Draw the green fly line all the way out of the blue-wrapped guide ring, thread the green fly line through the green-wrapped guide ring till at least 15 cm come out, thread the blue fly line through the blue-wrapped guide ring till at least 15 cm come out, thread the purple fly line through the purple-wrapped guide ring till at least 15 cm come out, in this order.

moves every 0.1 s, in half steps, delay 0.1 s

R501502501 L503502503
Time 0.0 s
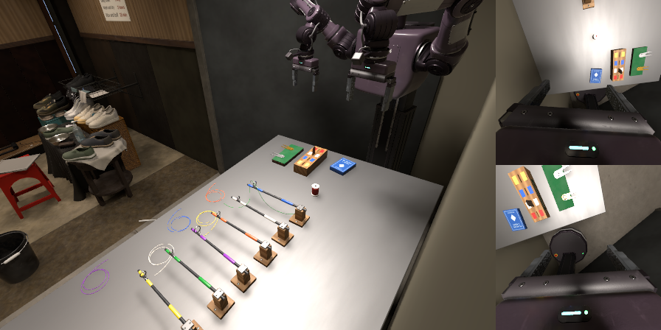C535 R556605549500600500442500581110e564526624 L584586446500600500442500581110e654522478

B500498501
B501491505
L503502503 B503482509
B505474514
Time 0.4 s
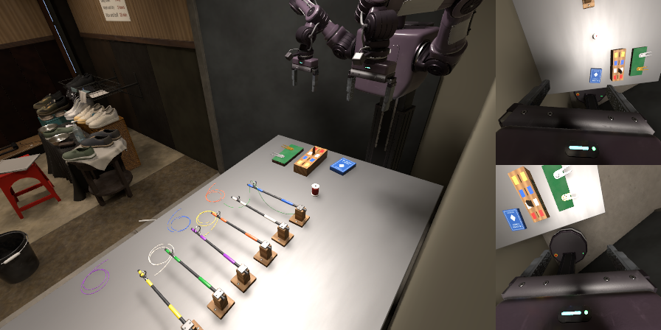C535 R555605550500600500441500581110e563527625 L585586446500600500441500581110e654522479

B506466517
R497502506 B507458521
B509452524
B510447527
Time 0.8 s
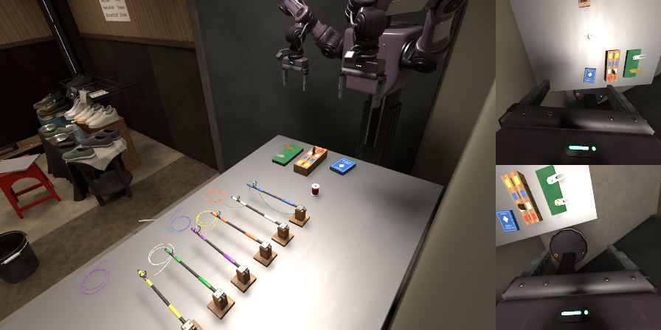C535 R544605555500600500437500577110e549527630 L580586454500600500436500577110e648522489

B510444529
B511441531
B512440532
B511439532
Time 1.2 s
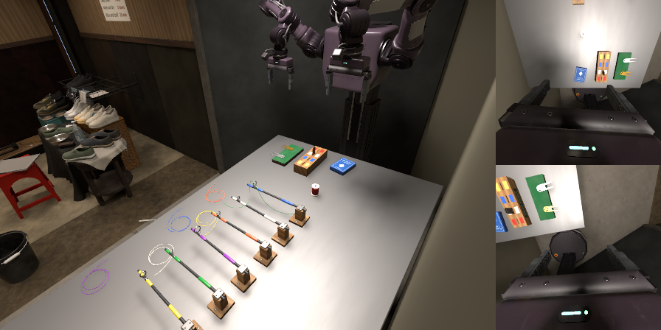C535 R527605562500600500430500571110e527526636 L572586464500600500430500571110e637522505

B511440531
B511442530
B510447528
B508452525
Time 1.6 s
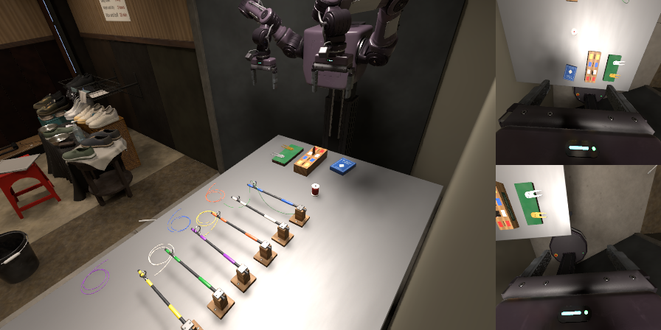C535 R509605567500600500423500564110e501526641 L563585474500600500423500564110e624522521

B507457522
B506463519
B505471515
B504479511
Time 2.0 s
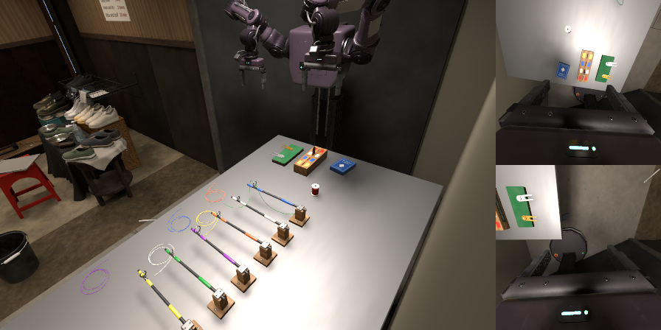C535 R498605570500600500420500559110e483526643 L557585480500600500420500559110e614522532

B502488506
B501495503
B500497505
B500492512
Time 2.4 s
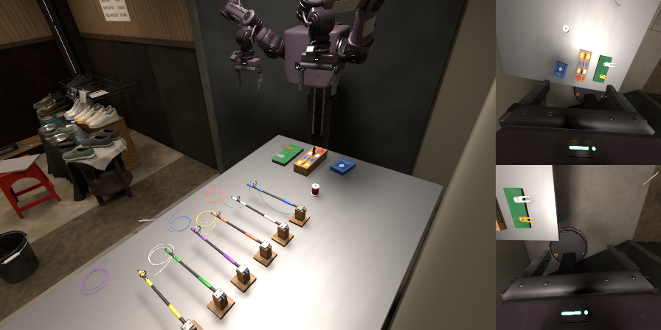C535 R493605570500600500418500558110e477526643 L555586482500600500418500558110e610522535

B500486520
B500480528
B501474534
B501469541
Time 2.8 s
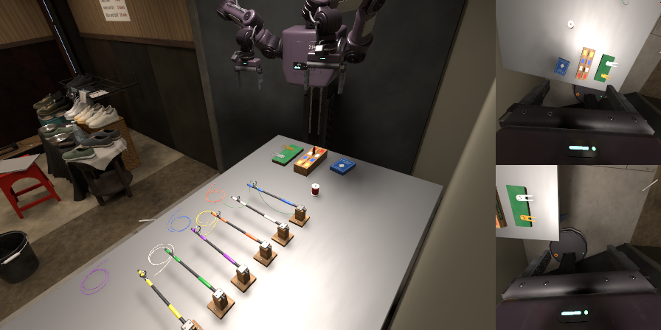C535 R493605568500600500415500553110e472526640 L560586483500600500415500553110e611522540

B502465548
B502461554
B502457559
B503454564
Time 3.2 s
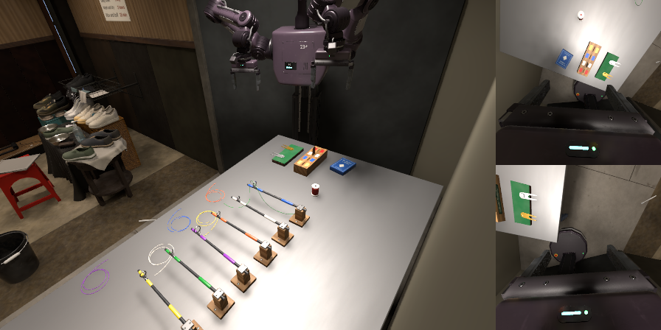C535 R489605562500600500407500538110e458526631 L569586489500600500407500538110e610522552

R499502504 B504451569
B503448573
B503445576
B504443578
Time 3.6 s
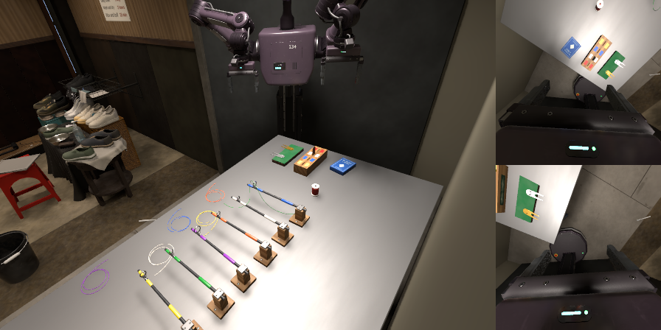C535 R487605553500600500401500517110e442526615 L580586499500600500401500517110e607522569

B505442580
B505441581
B504441582
B504441582
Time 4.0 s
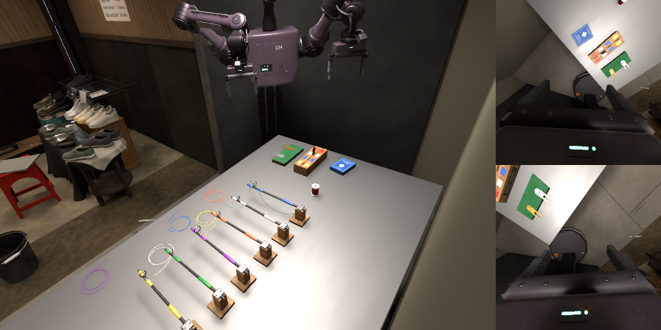C535 R485605542500600500400500492110e427526591 L589586514500600500400500492110e599522587

B505442580
B505443578
B504445576
B503447574
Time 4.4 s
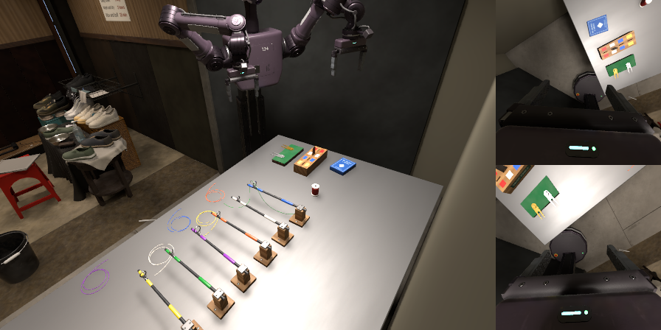C535 R487605532500600500405500468110e419526565 L595585529500600500405500468110e586522603

B503450570
B503453565
B503457560
B502461554
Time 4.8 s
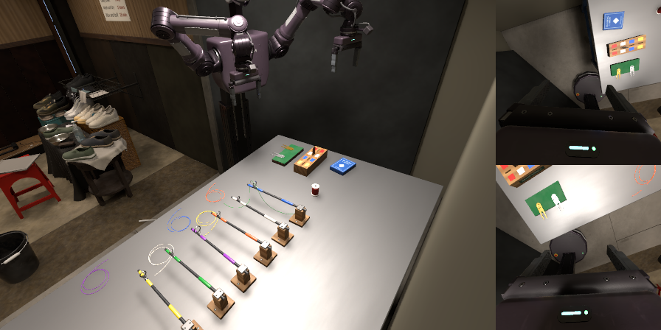C535 R490605524500600500414500449110e417526541 L596585544500600500414500449110e572522615

B501465549
B501470542
B501475535
B501479528
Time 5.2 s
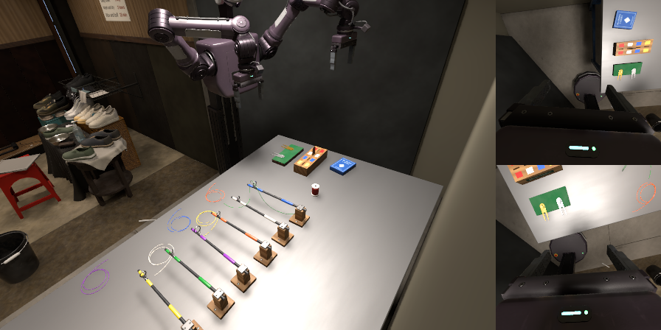C535 R494605518500600500422500437110e419526524 L596585553500600500422500437110e561522621

B500484522
B500490514
B500496506
B500498501
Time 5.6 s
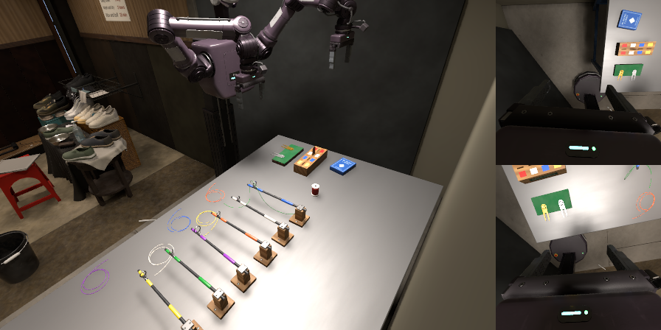C535 R495605516500600500426500433110e420526516 L595585557500600500426500433110e555522623

B501494500
B502489501
B503483501
B503478501
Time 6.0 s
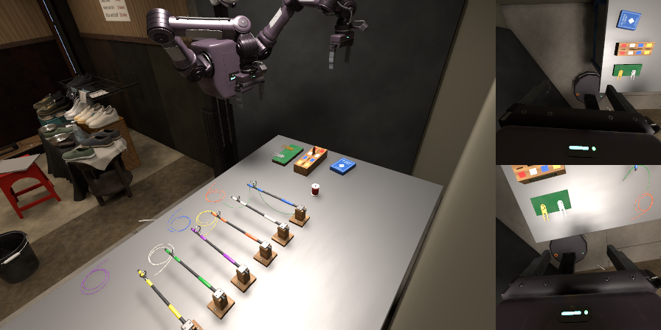C535 R495605515500600500426500432110e419526514 L594586556500600500426500432110e554522621

B504473502
B505469503
B506465503
B507461503
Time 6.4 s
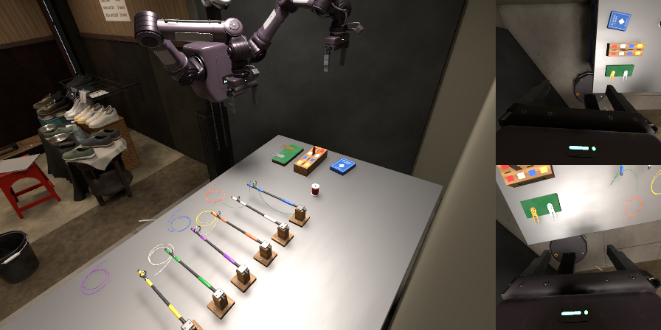C535 R488605506500600500427500432110e412526505 L587586548500600500427500432110e546522612

B508457503
B508453503
B508449504
B509446504
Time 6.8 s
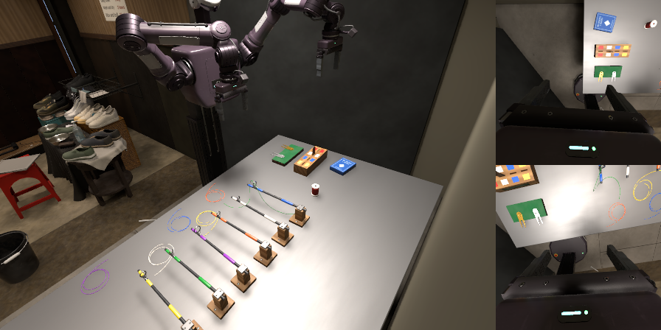C535 R476605490500600500427500431110e402527489 L575586533500600500427500431110e535522598

B510443504
B510441504
B510439505
B510438505
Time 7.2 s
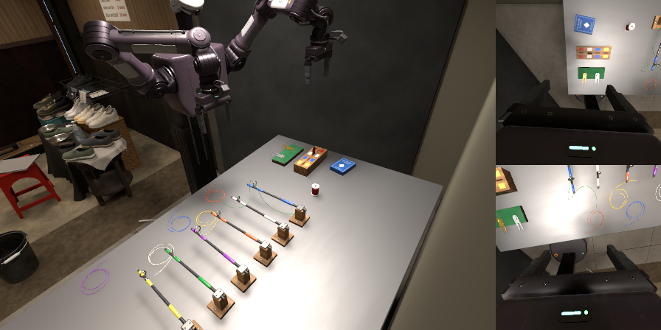C535 R461605468500600500428500430110e388527468 L560586512500600500428500430110e520522579

B511436505
B511435505
B511435505
B511434505
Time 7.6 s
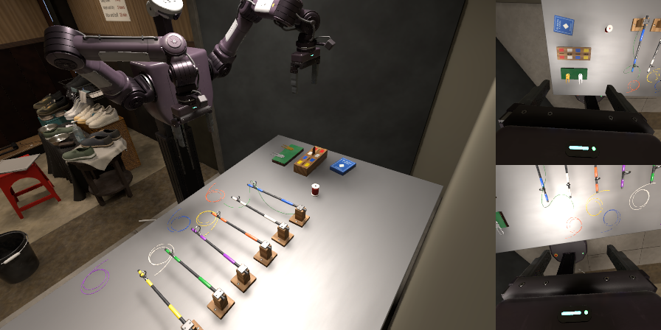C535 R448605449500600500429500429110e373526444 L546586494500600500429500429110e503522557

B512434505
B511434504
B511436504
B511438505
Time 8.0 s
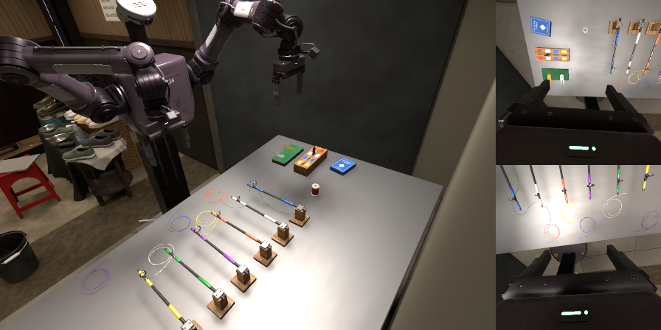C535 R430605422500600500430500428110e358526420 L527586469500600500430500428110e486522534

B510439505
B509441505
B509444504
B509447504
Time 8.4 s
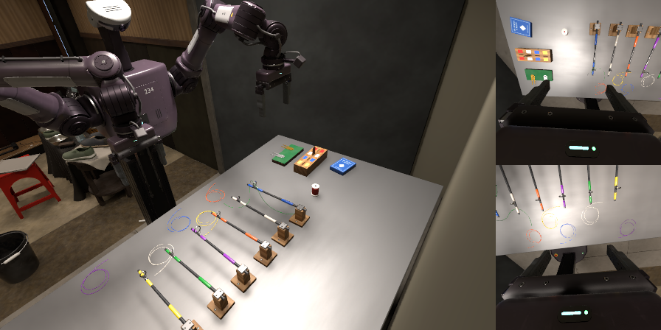C535 R417605400500600500432500427110e343526396 L513585449500600500432500427110e470521513

B509450504
B508454503
B507458503
B506462503
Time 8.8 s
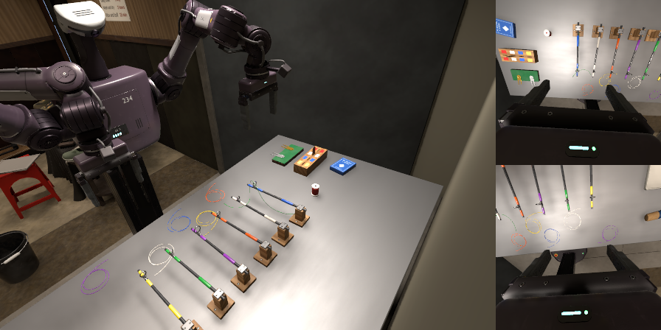C535 R406605382500600500432500426110e332526377 L502586431500600500432500426110e457522495

B506465503
B505470502
B504475502
B503479502
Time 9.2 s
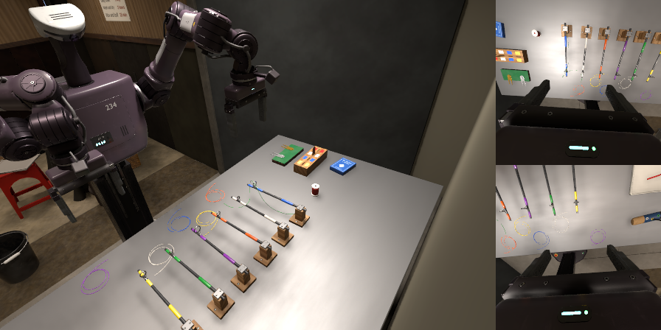C535 R398605370500600500433500426110e324526364 L494585420500600500433500426110e448521483

B503484501
B502490501
B501495500
hold
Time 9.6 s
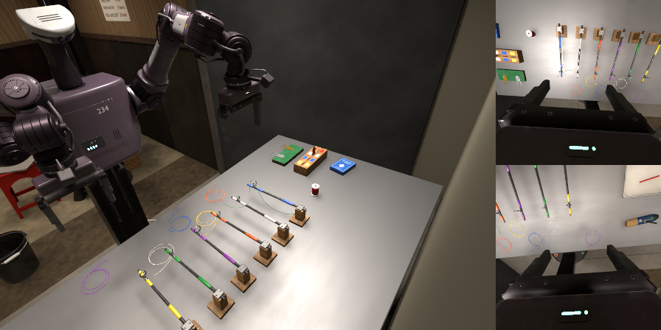C535 R395605365500600500433500426110e321526357 L491585415500600500433500426110e445522477

hold
hold
hold
hold
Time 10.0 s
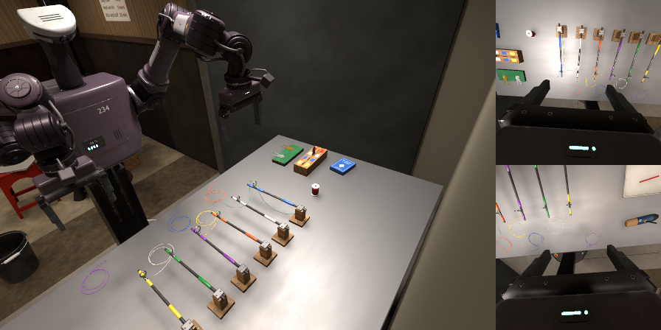C535 R396605365500600500433500426110e321526357 L491586416500600500433500426110e444522477

E499502
E492518
E481542
E471563
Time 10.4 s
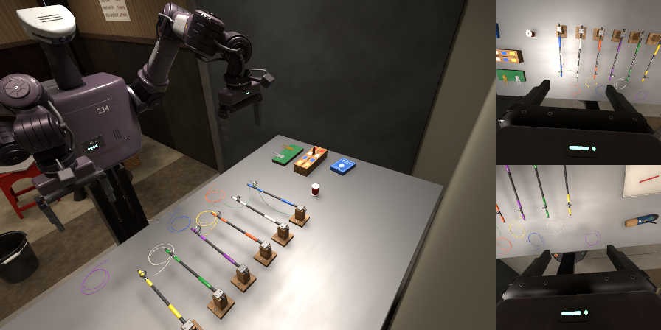C535 R395605365500600500433500426110e321526357 L491586416500600500433500426110e444522477

E470566
E478547
hold
hold
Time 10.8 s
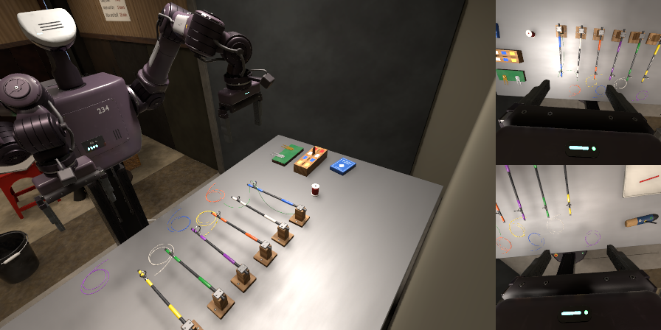C535 R396605365500600500433500426110e321526357 L491586416500600500433500426110e444522477

hold
hold
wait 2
R499502501500500500460 L488524511500500500460e505498517
R499502501500500500460 L476548521500498500460e518502543
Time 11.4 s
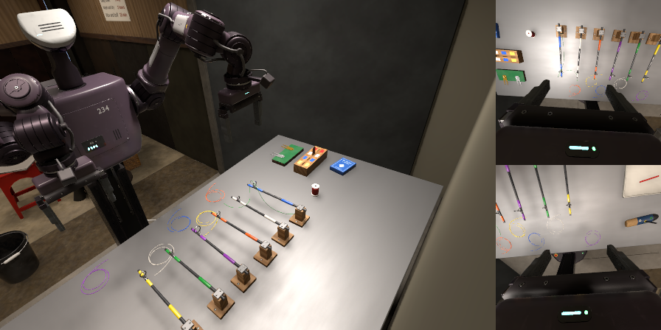C535 R396605365500600500433500426110e321526357 L491586416500600500433500426110e444522477

R498500504500500500460 L466572534500498500460e531514561
L460588539e539526567
R500500503500500500460 L455598540499498501500e543538563
R499502501500500500460 L454600541499498501460e542544556
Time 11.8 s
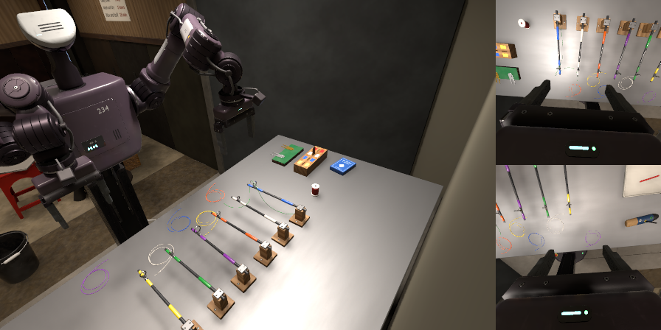C535 R395605365500600500433500426086e321526357 L484600422500600500434501425100e451524490

R499504501500500500460 L454600541500498500460
R499502501499500499460 L453598540500498500460
R497502500499500499471 L453600540500498500460e535556533
R496502501500500500500 L453600540500496500460e538566530
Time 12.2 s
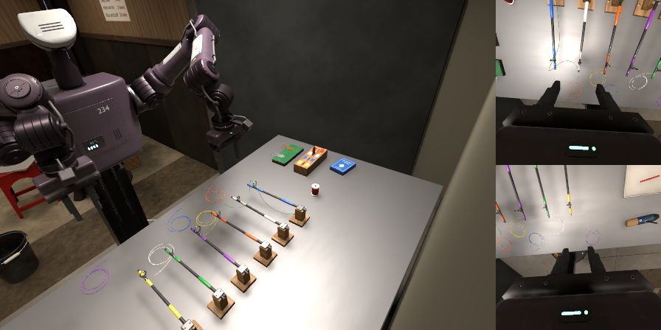C535 R396605365500600500433500426028e321527357 L474622430500600500435500424063e459534502

L459596535500498500465e534566523
L467592529500498500500e529562514
L479588519e525562504
L488582511e520554495
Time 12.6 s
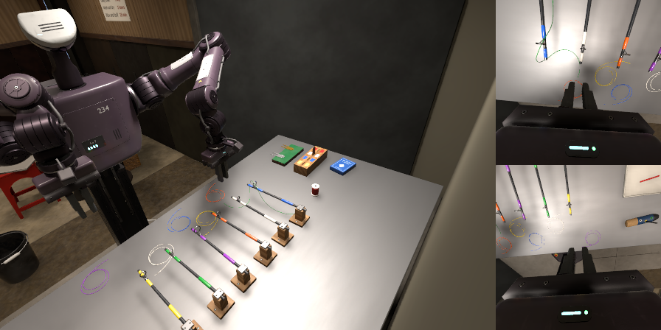C535 R395605365500600500433500426014e321527357 L466644438500600500437500422014e467549507

L494566505e516544494
L496548501e512534492
L497526500e507520499
L499508501e501506499
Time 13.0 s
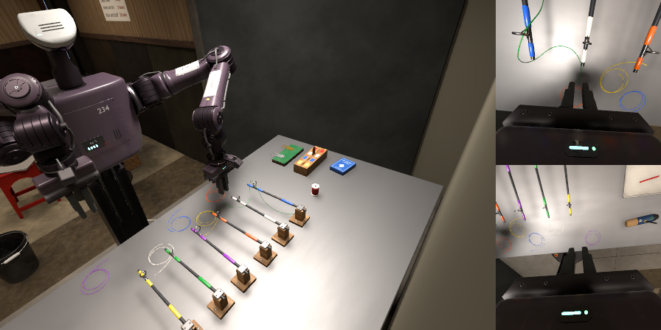C535 R396605365500600500433500426014e321527357 L464658439500600500437500422014e470560506

hold
hold
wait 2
L497502500
hold
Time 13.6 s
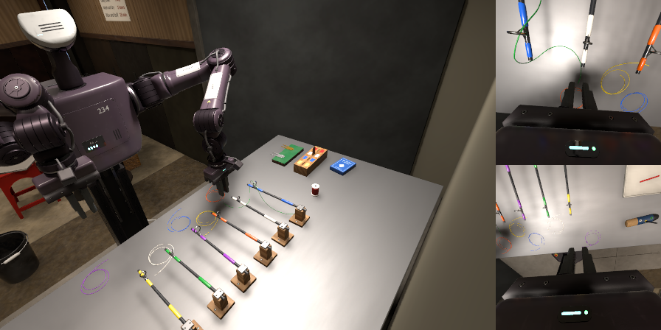C535 R396605365500600500433500426014e320527357 L464659439500600500437500422014e471561506

R497502503 L497502503
hold
L499502501
hold
R497502500 L500510497500498500500
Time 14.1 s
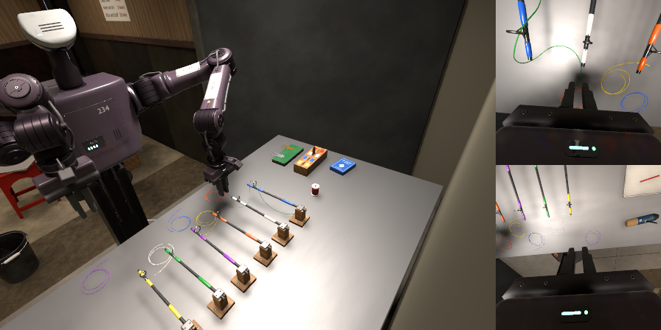C535 R395605366500600500433500426014e320527357 L464659439500600500437500422014e471561506

L505522490499494499500
L506530486499494499500
L505532488500494500500e508526485
L503530492
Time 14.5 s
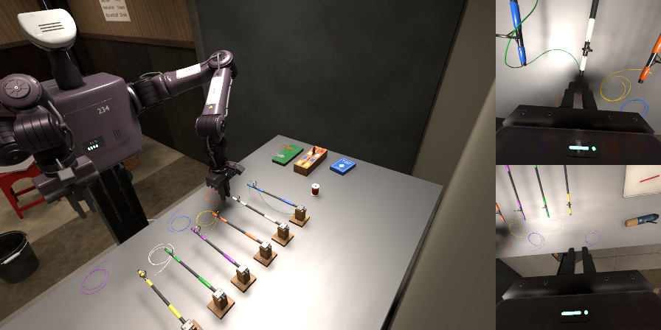C535 R395605365500600500433500426014e320527357 L465664437500600500440500420014e471562504

L501526499
L499524501
L497524500
L499524501
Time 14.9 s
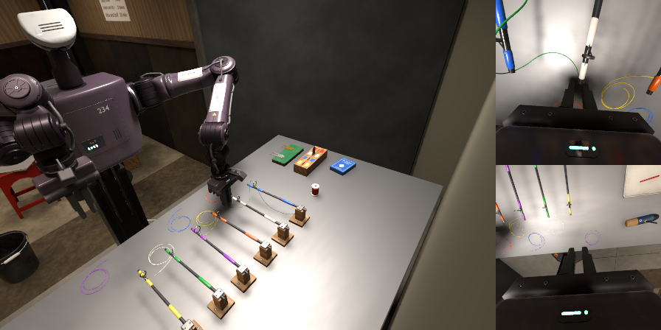C535 R395605365500600500433500426014e320527357 L466670436500600500441500419014e472567502

L499522501
L500516500e502514496
hold
L499512501
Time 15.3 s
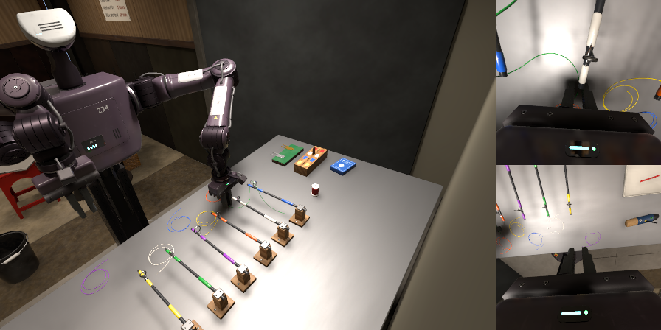C535 R395605365500600500433500426014e320527357 L466672436500600500441500420014e473569501

hold
hold
L499508501500500500497
L499504501
hold
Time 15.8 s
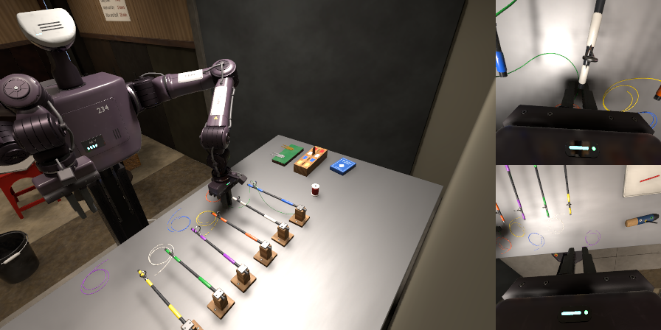C535 R395605365500600500433500426014e321527357 L466672436500600500441500420014e473570501

L499504499499500499496
hold
L499504501
hold
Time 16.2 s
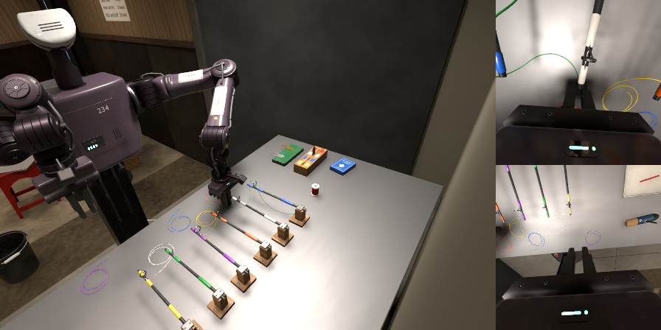C535 R395605365500600500433500426014e321527357 L466672436500600500441500420010e473570501

hold
L499504501500498500497
hold
L499504501500500500497
hold
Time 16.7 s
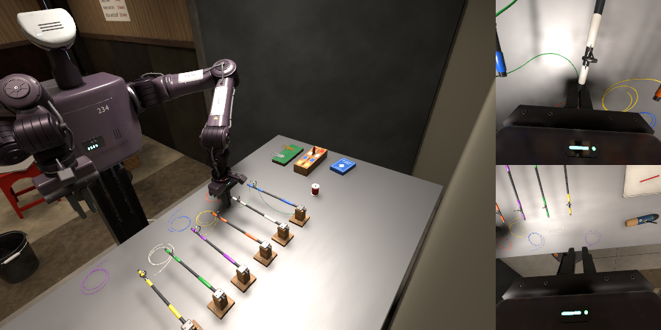C535 R395605365500600500433500426014e321527357 L466672436500600500441500419003e473570501

hold
hold
R502506496500498497500 L499502501
R505508490502496496500 L499496501
R508512485505494493500 L497480503
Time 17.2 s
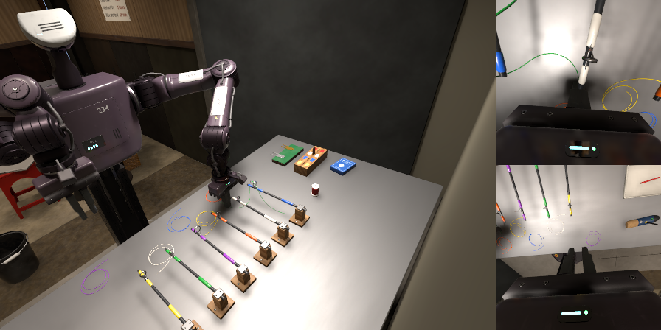C535 R396606365501600501434501425014e320527356 L466672436500600500441500419000e473570501

R511514479505494490500 L493458504497504500500
R513516475506492489500 L482432500494526503500
R516518473506490486500 L468412497490548504500
R517520468508488485500 L456410475484556501500e489462523
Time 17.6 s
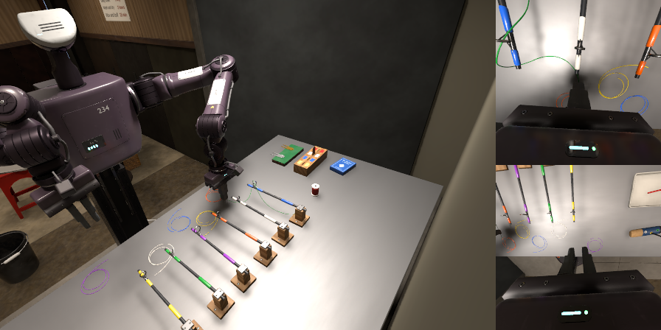C535 R399609360508600505439509421014e318531353 L463661436499600497431497428000e472567506

R520522466509488484500 L447418453482558498500e492460500
R522524462508488482500e491538475 L444422440482558495500
R523524460508486482500e494540476 L444424438482556495500
R522524462509486484500e496540477 L442424439480556496500
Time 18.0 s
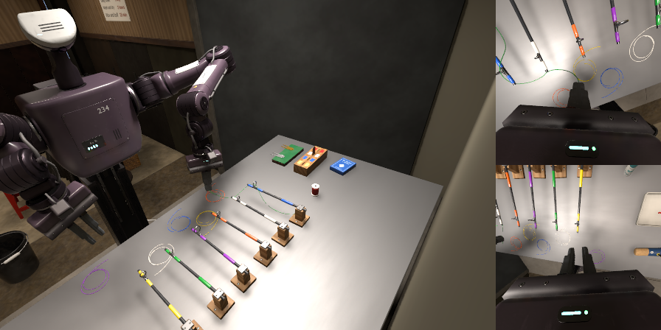C535 R404613352519597513448522417014e315538349 L452642426497599484406492466000e470559508

R522522464508486482500e498542477 L441422440480556496500
R522520467508488482500 L441422440480556496500
R522520467509488484500 L441422440480556496500
R519520467508488485500e509530486 L442422442480556496500
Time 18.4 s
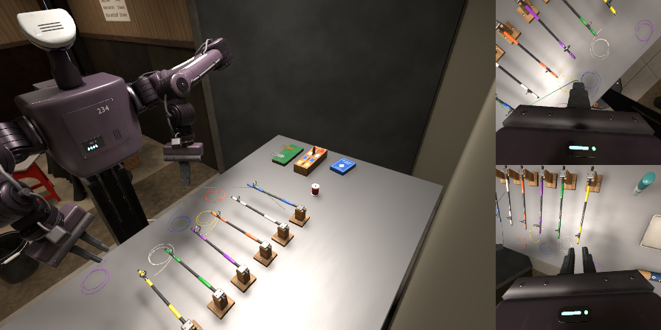C535 R409618343530593523461534414014e314547344 L439624412491596472401493510000e468551503

R517518471506490486500e509530486 L442422442480556496500
R514516477505492488500 L441422443480556496500
R512512481505494490500 L439422444480554496500
R508510488503494492500 L439422444480554496500e479464459
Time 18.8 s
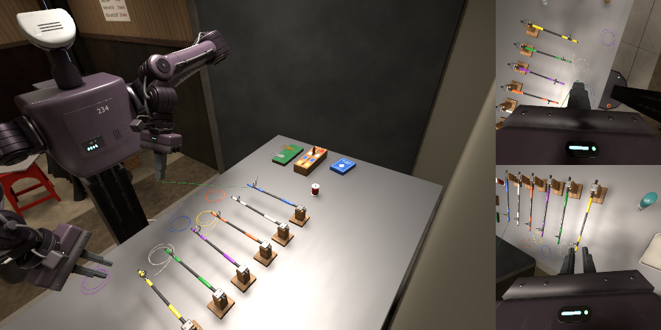C535 R413622336537588530471541414014e315552341 L427606399480591465414501551000e466544496

R507506493502496493500 L443426446480554496500e475464458
R503504497 L450436453483548496500
L461450465486536496500
R500500503 L478472485492520500500
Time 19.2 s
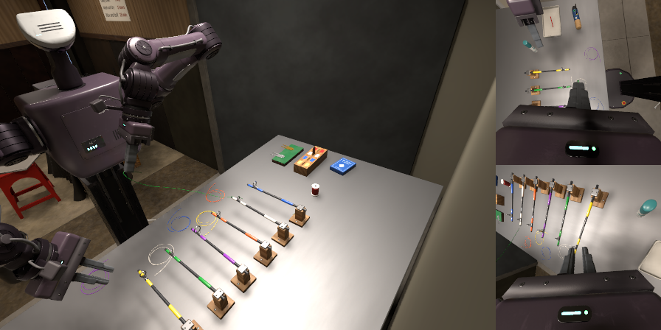C535 R414623334539586532475544414014e315554341 L415591387469587463439512579000e461537487

L494492500
hold
hold
hold
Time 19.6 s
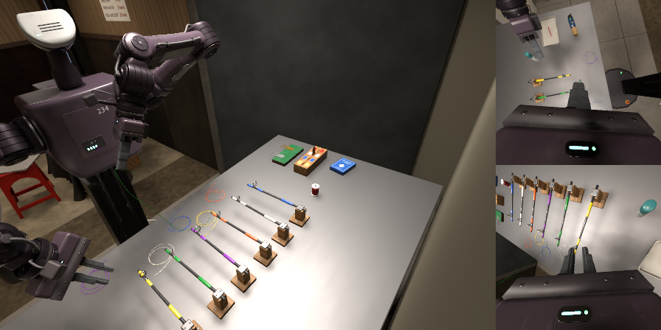C535 R414623334539586532475544414014e315554341 L413588386467587463444514582000e460536485

hold
R500500503
R501500504 L500504506
hold
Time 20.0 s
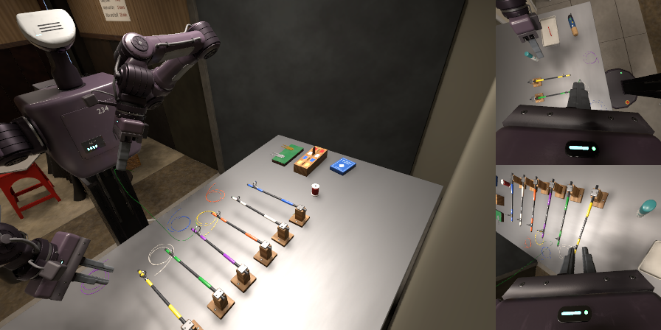C535 R414623334539586532475544414014e315554341 L413589385467587463444514582000e460536485

hold
hold
hold
hold
